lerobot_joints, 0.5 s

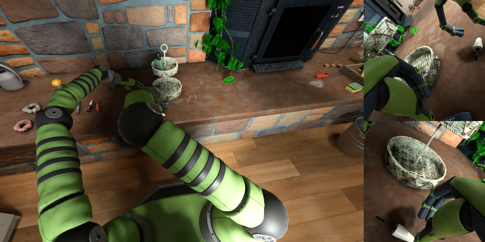R joints -63 74 -59 91 17 24 48, 693 -2 65, 0 0 -100, 88 -47 0, 48, tips 15 9 146, 23 72 144, 6 73 144. L joints 20 70 43 47 -18 56 -87, 844 169 90, 21 -10 -97, -14 98 -13, 47, tips 15 -10 146, 23 -72 144, 6 -73 143. Torso joints 76. Camera 47 -11 762, 61 -11 -79, -17 -99 0
{"right_j1.pos": -62.7, "right_j2.pos": 74.5, "right_j3.pos": -59.1, "right_j4.pos": 91.2, "right_j5.pos": 16.6, "right_j6.pos": 23.7, "right_j7.pos": 47.7, "right_grip.pos": 40, "right_thumb_x.pos": 15.4, "right_thumb_y.pos": 9.5, "right_thumb_z.pos": 146.1, "right_index_x.pos": 23.1, "right_index_y.pos": 71.9, "right_index_z.pos": 143.7, "right_middle_x.pos": 6.0, "right_middle_y.pos": 72.6, "right_middle_z.pos": 143.5, "left_j1.pos": 19.5, "left_j2.pos": 70.4, "left_j3.pos": 43.1, "left_j4.pos": 46.8, "left_j5.pos": -18.3, "left_j6.pos": 56.2, "left_j7.pos": -86.5, "left_grip.pos": 40, "left_thumb_x.pos": 15.1, "left_thumb_y.pos": -10.5, "left_thumb_z.pos": 146.2, "left_index_x.pos": 23.0, "left_index_y.pos": -72.3, "left_index_z.pos": 143.5, "left_middle_x.pos": 6.5, "left_middle_y.pos": -72.8, "left_middle_z.pos": 143.3, "t1.pos": 75.5}

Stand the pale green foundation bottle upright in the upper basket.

{"right_j1.pos": -62.5, "right_j2.pos": 76.5, "right_j3.pos": -58.8, "right_j4.pos": 90.0, "right_j5.pos": 17.3, "right_j6.pos": 23.7, "right_j7.pos": 49.1, "right_grip.pos": 40, "right_thumb_x.pos": 15.2, "right_thumb_y.pos": 9.4, "right_thumb_z.pos": 146.0, "right_index_x.pos": 23.1, "right_index_y.pos": 71.9, "right_index_z.pos": 143.6, "right_middle_x.pos": 6.0, "right_middle_y.pos": 72.7, "right_middle_z.pos": 143.5, "left_j1.pos": 20.5, "left_j2.pos": 69.8, "left_j3.pos": 40.8, "left_j4.pos": 52.8, "left_j5.pos": -23.4, "left_j6.pos": 52.3, "left_j7.pos": -94.2, "left_grip.pos": 40, "left_thumb_x.pos": 14.8, "left_thumb_y.pos": -9.3, "left_thumb_z.pos": 145.7, "left_index_x.pos": 23.1, "left_index_y.pos": -72.3, "left_index_z.pos": 143.6, "left_middle_x.pos": 6.5, "left_middle_y.pos": -72.8, "left_middle_z.pos": 143.3, "t1.pos": 75.6}
